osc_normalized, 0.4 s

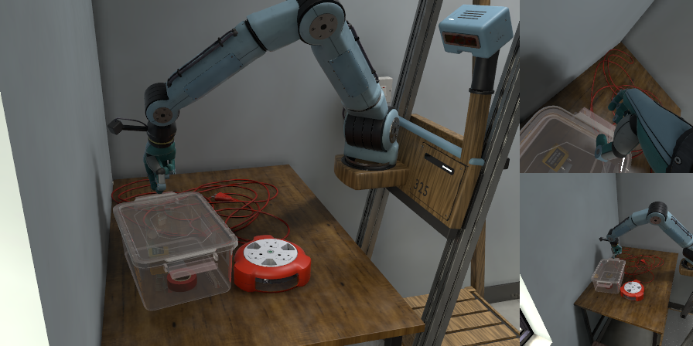R 818 -11 878, -4 26 -97, 15 -95 -26, 33, tips 15 14 110, 16 80 110, 6 44 74, -10 40 66, -21 39 60. Camera 841 1135 1367, -22 -90 -37, -97 24 0

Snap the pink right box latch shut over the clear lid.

[-0.017, 0.074, -0.062, -0.070, -0.015, 0.001, 0.46, -0.001, 0.034, 0.009, 0.000, -0.038, 0.004, 0.000, 0.000, -0.013, 0.000, 0.000, -0.009, -0.005, -0.002, -0.011]
